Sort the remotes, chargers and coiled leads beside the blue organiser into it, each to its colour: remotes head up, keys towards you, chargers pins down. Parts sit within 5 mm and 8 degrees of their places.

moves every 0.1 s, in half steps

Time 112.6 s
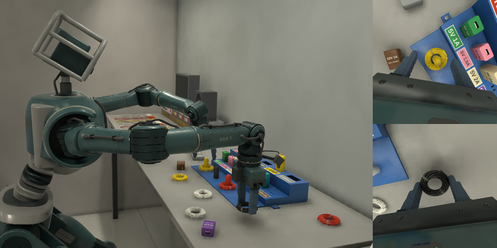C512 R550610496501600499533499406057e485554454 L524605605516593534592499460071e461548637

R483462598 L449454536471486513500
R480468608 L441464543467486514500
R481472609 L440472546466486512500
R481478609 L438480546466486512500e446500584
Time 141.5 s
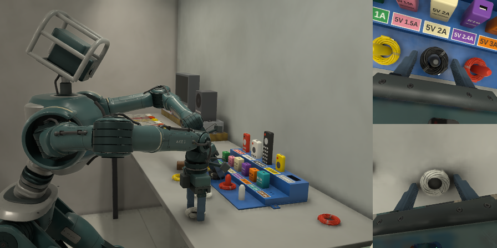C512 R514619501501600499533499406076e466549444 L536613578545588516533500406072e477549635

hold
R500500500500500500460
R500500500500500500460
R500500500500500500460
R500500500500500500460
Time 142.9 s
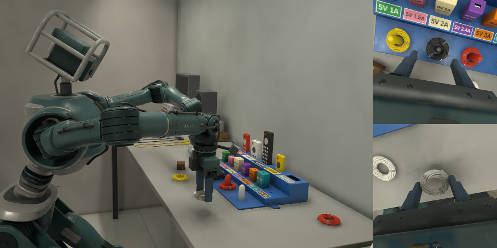C512 R522606506501600499533499406057e469544449 L527601578533594511533500406072e475545638

R576458555 L401488496488500532500
R580466560 L397504498488500532500
R582476561e548494591 L407518496490500531500
R584484561e547502600 L419528496491500529500
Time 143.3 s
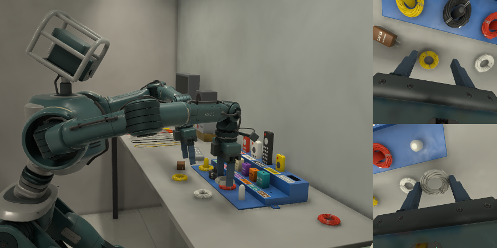C512 R538599519501600499533499406057e480542466 L507602577511599503533499406072e473545644

R580496556e540510598 L443536495492500524500
R567510548 L465536498494500519500
R549524533 L485524499
R530532519
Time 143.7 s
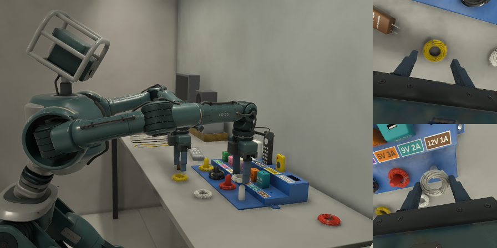C512 R550602528500600499533499406057e487545485 L500608576501600500533500406072e473550646

R515522507
hold
R500500500
L500500500
R499502498500500500507
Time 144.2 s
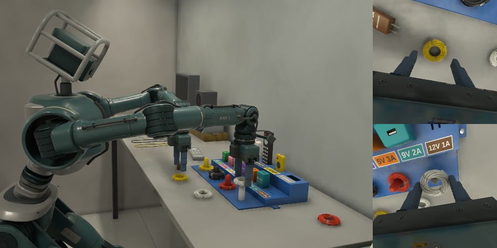C512 R551604529501600499533499406057e488547487 L500608576501600500533500406072e473550646

R497514499
R497526499
R500538500
R500540500
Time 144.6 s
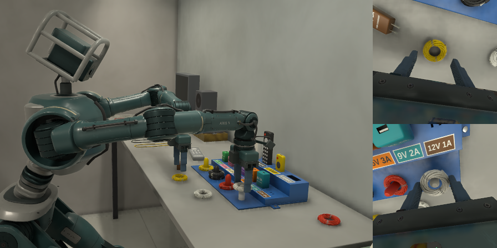C512 R551610529501600499533499406058e488550486 L500608576501600500533500406072e473550646

R500542500
R499538498
R499530498
R500520500e501502502
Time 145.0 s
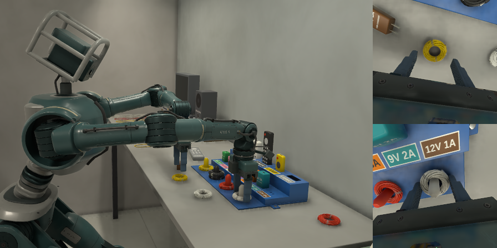C512 R551617529501600499533499406058e489554486 L500608576501600500533500406072e473550646

hold
hold
hold
R500502500500500500514 L500520500
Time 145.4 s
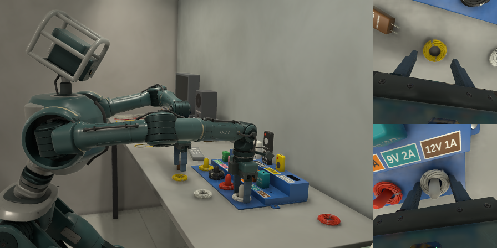C512 R551618529501600499533499406058e489553486 L500608576501600500533500406072e473550646

L500538500e503514501
L500544500e503514501
L500538500
L500528500
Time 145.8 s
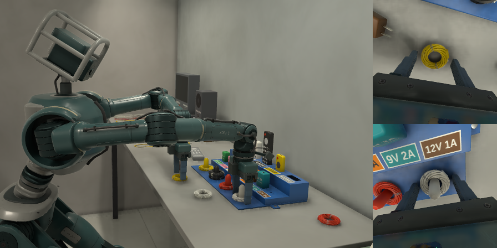C512 R551618529501600499533499406072e489553486 L500617576501600500533500406072e474553646

L500520500
L500510500
hold
hold
L500500500500500500460
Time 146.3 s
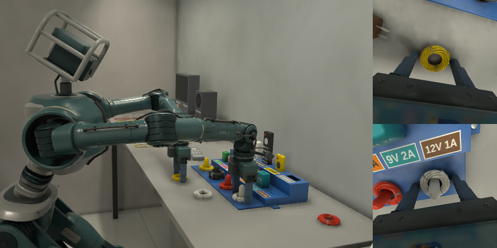C512 R551618529501600499533499406072e489553486 L500619576501600500533500406072e474554646

L500500500500500500460
L500500500500500500460
L500500500500500500460
L500500500500500500490
L500500500500500500490
R500498500 L501496502500500500490
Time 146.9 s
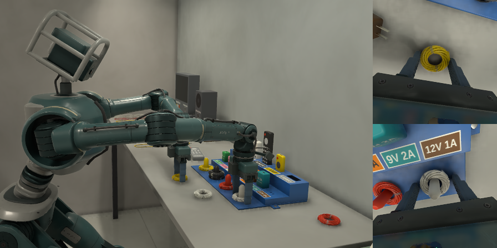C512 R551618529501600499533499406072e489553486 L500619576501600500533500406059e474554646

R500484500 L501482502
R500468500 L503464503
R491452503 L513450512
R475448507 L527442526
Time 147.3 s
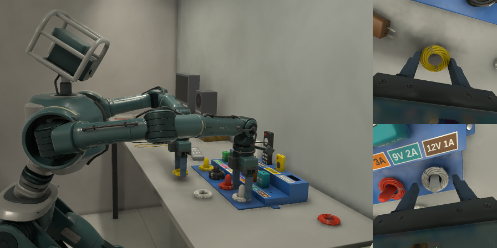C512 R550612529501600499533499406072e488550485 L501613577501600500533500406059e473552647

R450450514 L542440544
R428458520 L556446558
R413470526e478464457 L568454569
R410486527e478466463 L572468574
